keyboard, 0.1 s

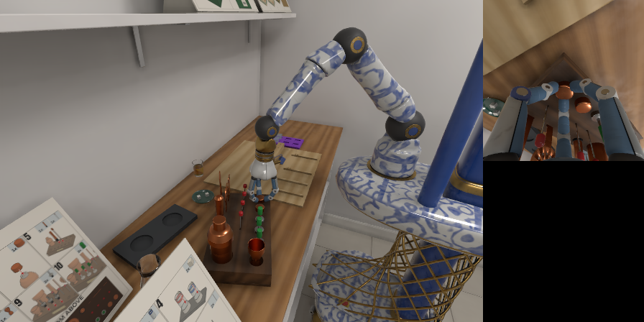R 59 548 717, -6 100 -3, 17 -2 -98, 22, tips 0 -17 145, 17 10 145, -17 10 146. Base. Camera 616, -1 49 87, 100 1 0

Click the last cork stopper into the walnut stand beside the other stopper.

> f1 x22 thumb 0 -22 15 index 25 14 22 middle -26 15 25
